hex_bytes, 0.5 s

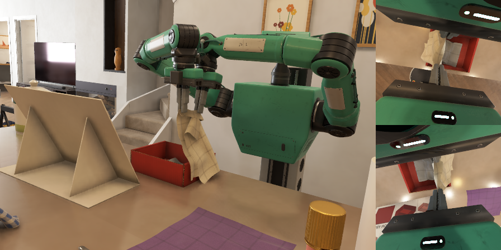R -8 140 936, 3 100 3, 82 0 -58, 2. L 44 151 1003, -12 97 -19, -81 1 58, 3. Base. Camera 1286, 1 20 98, 100 -6 0

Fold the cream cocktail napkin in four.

7F9659903800800800F547D098B8F9800800800FFF800800800
